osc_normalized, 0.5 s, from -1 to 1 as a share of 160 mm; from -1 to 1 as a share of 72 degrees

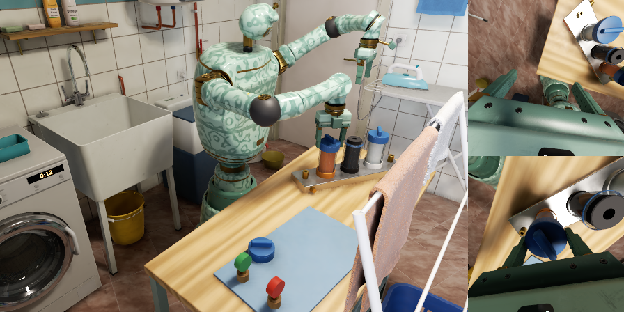R 491 -86 1007, 0 0 -100, 77 64 0, 72. L 484 247 1168, 0 0 -100, 0 -100 0, 110. Base. Camera 835 -1160 1539, -51 72 -47, 82 58 -1

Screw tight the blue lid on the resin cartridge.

[0.001, 0.000, -0.002, 0.004, 0.005, -0.731, -0.16, 0.000, 0.000, 0.000, 0.000, 0.000, 0.000, -1.00, 0.000, 0.000, 0.000]
